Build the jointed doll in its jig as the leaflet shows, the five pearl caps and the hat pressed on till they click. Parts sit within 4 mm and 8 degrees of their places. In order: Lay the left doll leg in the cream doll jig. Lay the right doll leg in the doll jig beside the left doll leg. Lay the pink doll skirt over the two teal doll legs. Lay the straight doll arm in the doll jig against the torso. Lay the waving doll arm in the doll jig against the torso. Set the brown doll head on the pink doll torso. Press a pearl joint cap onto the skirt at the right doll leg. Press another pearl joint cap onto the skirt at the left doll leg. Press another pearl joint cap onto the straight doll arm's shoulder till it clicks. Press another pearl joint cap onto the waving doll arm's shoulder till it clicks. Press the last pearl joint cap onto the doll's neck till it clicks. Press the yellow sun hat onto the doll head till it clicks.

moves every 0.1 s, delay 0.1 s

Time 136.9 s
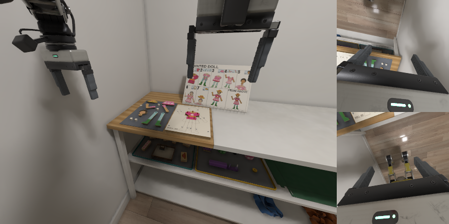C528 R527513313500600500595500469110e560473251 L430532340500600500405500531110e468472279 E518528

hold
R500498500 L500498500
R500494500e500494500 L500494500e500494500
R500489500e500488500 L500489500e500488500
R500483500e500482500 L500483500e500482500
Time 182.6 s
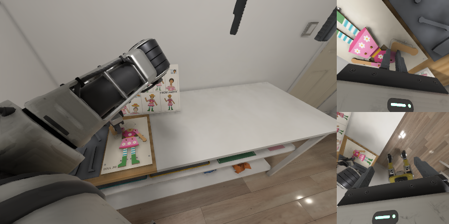C541 R543508308500600500587500451110e563468240 L437621351500600500430500572015e488524323 E529541

L500502500
hold
hold
L500501500500501500500
L500503500
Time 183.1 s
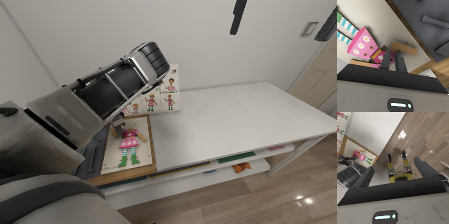C541 R543508308500600500587500451110e564468240 L437623351500600500430500572015e488525323 E529541

L500505500500501500500
L500505500
L500505500
L500506500
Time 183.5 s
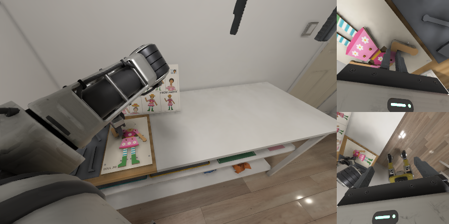C541 R543507308500600500587500451110e564468240 L437625351500600500431500573015e488526324 E529541

L500506500
L500506499
L500504500
L500502500
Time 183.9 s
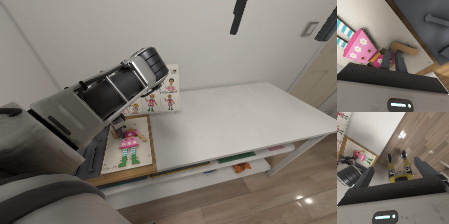C541 R543507308500600500587500451110e564468240 L437627351500600500431500572015e487528324 E529541

hold
hold
L500501500500500500510
hold
hold
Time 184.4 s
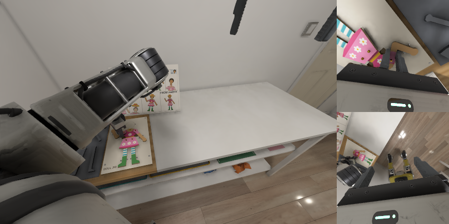C541 R543508308500600500587500451110e563468240 L437627351500600500431500572025e487528324 E529541

hold
L500496500
L500491500
L497483498500501500500
L490475495500503500500
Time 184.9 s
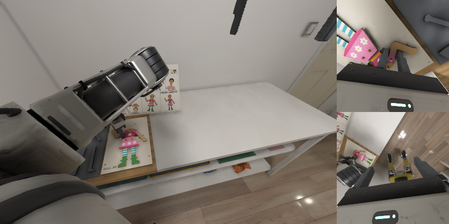C541 R543508308500600500587500451110e564468240 L437625351500600500431500573025e488525323 E529541

L477477489500506500500
L461487480500509500500
L448496474500513500500
L443499471500517500500
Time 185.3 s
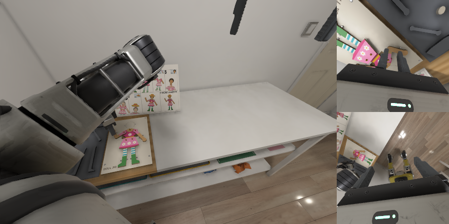C541 R543508308500600500587500451110e563468240 L427617346500600501438499578025e483522325 E529541

L441500470500519500500e452503514
L441500470499520500500
L444500471499518500500
L448500473500515500500
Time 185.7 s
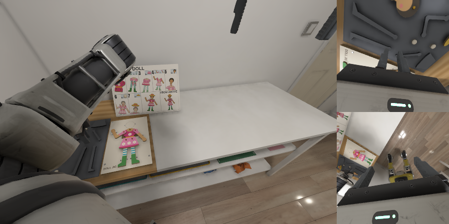C541 R543507308500600500587500451110e563468240 L402616334500600500460500592025e463523331 E529541

L455503477500512500500
L465508483500509501500
L477511489500505501500
L489512495
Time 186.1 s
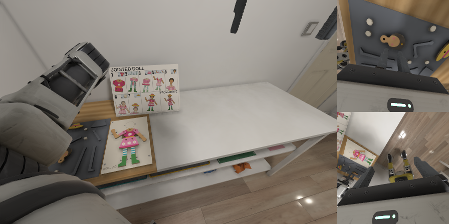C541 R543507308500600500587500451110e563468240 L381619324500600500479500598025e443528332 E529541

L497510498
hold
L500501500
hold
